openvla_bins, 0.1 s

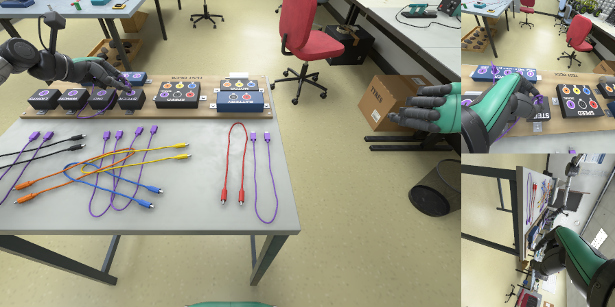R 342 -78 410, -21 -26 94, -97 20 -16, 12, tips 15 27 124, 15 66 125, 7 43 74, -10 40 66, -21 39 60. L -295 -193 587, 69 39 61, 22 68 -69, 1, tips 12 -35 124, 16 -58 126, 7 -45 62, -10 -43 56, -22 -41 51. Base. Head 0 40. Camera 400, 0 -64 -77

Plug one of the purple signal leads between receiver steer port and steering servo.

128 128 128 128 128 128 33 128 128 128 128 128 128 128 128 128 128 128 128 128 128 128 128 127 127 128 130 131 0 128 128 128 128 128 128 128 128 128 128 128 128 128 128 128 128 128 128 128 128
